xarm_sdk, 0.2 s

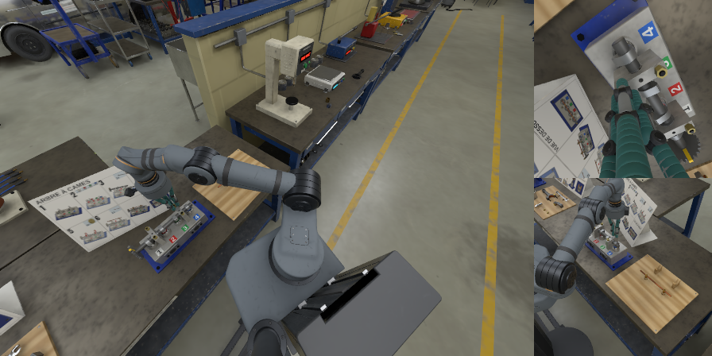R 519 293 146, -1 0 -100, -86 -51 0, 12. Base. Camera 2 131 852, 49 -30 -81, -52 -85 0
arm.set_servo_cartesian([518.9, 293.2, 145.9, 179.7, 0.2, -59.2])
arm.set_gripper_position(79)
base.move(0.0, 0.0, 0.0)

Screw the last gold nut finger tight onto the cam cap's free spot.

arm.set_servo_cartesian([518.9, 293.2, 146.9, 179.7, 0.2, -86.8])
arm.set_gripper_position(54)
